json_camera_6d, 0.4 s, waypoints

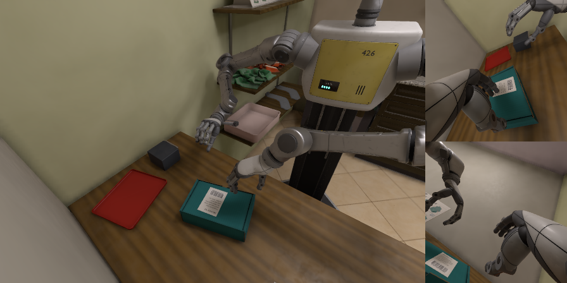R -24 16 821, -27 92 -30, -24 -36 -90, 69, tips 12 8 134, 25 93 135, 7 93 135, -11 94 131. L 117 147 680, 7 77 63, 99 1 -12, 62, tips 12 -12 134, 25 -89 135, 6 -90 135, -11 -90 131. Base. Camera 1599, -7 -77 -63
{"right": {"position": [-0.024, 0.016, 0.821], "rotation": [0.932, 0.175, -0.318, -0.239, -0.362, -0.901], "gripper": 0.069, "thumb": [0.012, 0.008, 0.134], "index": [0.025, 0.093, 0.135], "middle": [0.007, 0.093, 0.135], "ring": [-0.011, 0.094, 0.131]}, "left": {"position": [0.117, 0.147, 0.680], "rotation": [0.099, -0.637, 0.765, 0.993, 0.009, -0.120], "gripper": 0.062, "thumb": [0.012, -0.012, 0.134], "index": [0.025, -0.089, 0.135], "middle": [0.006, -0.090, 0.135], "ring": [-0.011, -0.090, 0.131]}, "base": [0.000, 0.000, 0.000]}

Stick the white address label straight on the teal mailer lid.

{"done": true}
